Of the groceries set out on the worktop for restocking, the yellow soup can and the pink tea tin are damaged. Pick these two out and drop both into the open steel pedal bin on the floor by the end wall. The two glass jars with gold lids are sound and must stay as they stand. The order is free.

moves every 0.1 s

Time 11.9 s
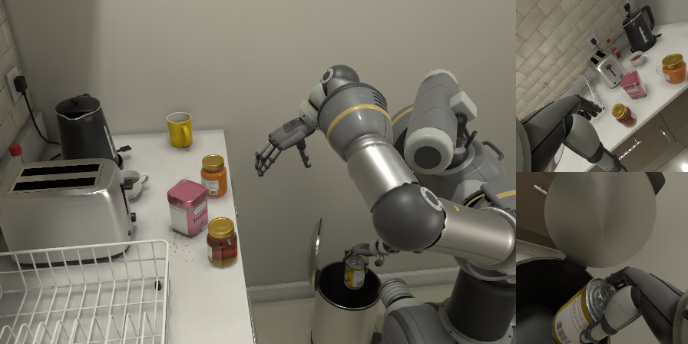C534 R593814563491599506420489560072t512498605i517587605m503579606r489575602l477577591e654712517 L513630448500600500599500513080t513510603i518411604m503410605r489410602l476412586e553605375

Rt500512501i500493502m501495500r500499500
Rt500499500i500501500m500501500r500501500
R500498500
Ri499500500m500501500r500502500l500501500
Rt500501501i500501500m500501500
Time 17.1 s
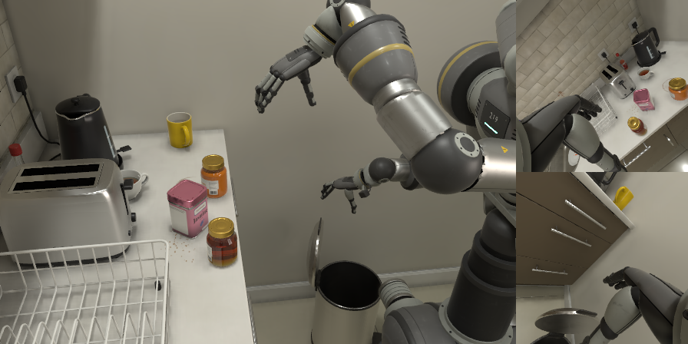C534 R562721538491599506419489558081t513484600i517592603m503596602r489596598l476594581e665682535 L514595448500600500599500513080t513510603i518411604m503410605r489410602l476412586e568590389

R468464475e460515499
R467465475500499499500e455514500
R466465476e451513493
R466465475500499500500e450512486
R466466474e448509483
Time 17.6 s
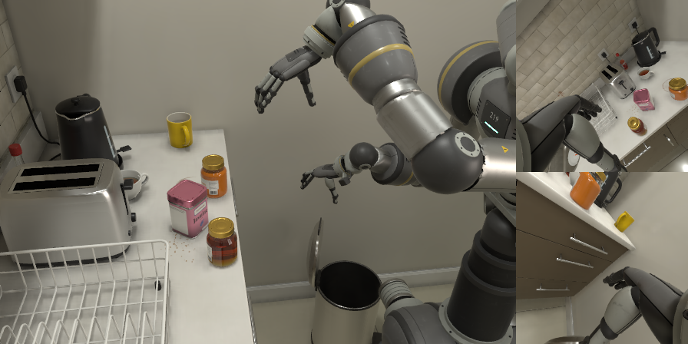C534 R543702524491599507418489557081t513484600i517592603m503596602r489596598l476594581e640690531 L513595448500600500599500513080t513510603i518411604m503410605r489410602l476412586e568590389

R466467474499499500500e446504485
R465467474e443498492
R465467475500499500500e442493494
R464468475e444490487
R464469474
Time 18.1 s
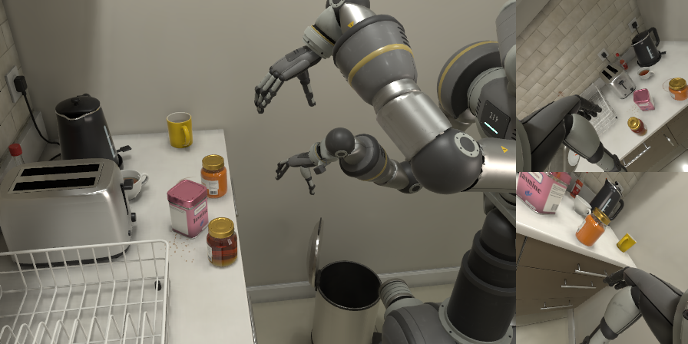C534 R526685512491599506418489556081t513484600i517592603m503596602r489596598l476594581e609688524 L513595448500600500599500513080t513510603i518411604m503410605r489410602l476412586e568590389

R463469474
R463469475500499500500
R462470475
R462471475
R461472475
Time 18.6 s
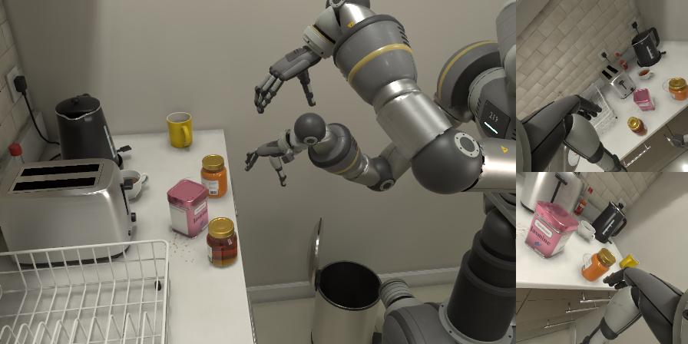C534 R503667496492599506417490555081t513484600i517592603m503596602r489596598l476594581e583676511 L513595448500600500599500513080t513510603i518411604m503410605r489410602l476412586e568590389

R460472476
R459473476500499501500
R459475476
R458477476
R456479477e471454488
